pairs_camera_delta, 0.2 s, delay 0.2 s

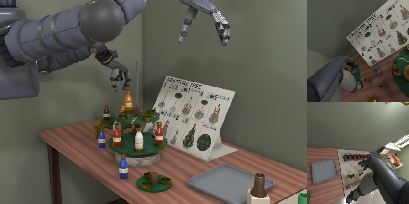R 137 -173 1084, 0 97 26, 100 3 -9, 96, tips 15 -12 123, 21 106 124, 4 106 125, -13 107 122, -28 104 102. L -145 -62 1706, 0 96 28, -75 18 -64, 31, tips 15 -24 124, 24 -70 125, 6 -70 125, -10 -40 66, -22 -39 60. Base. Camera 1409, 0 -97 -26

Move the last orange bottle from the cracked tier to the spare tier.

R: position x=+0 y=+0 z=+0 thumb thumb_x=+0 thumb_y=+0 thumb_z=+0 | L: position x=+31 y=-9 z=-97 rotation rx=-1.1 ry=+25.1 rz=+6.9 grip=-1 thumb thumb_x=+0 thumb_y=+0 thumb_z=+0 index index_x=+0 index_y=+0 index_z=+0 middle middle_x=+0 middle_y=+0 middle_z=+0 ring ring_x=+0 ring_y=+0 ring_z=+0 little little_x=+0 little_y=+0 little_z=+0 | base forward=+0 left=+0 turn_left=+0.0
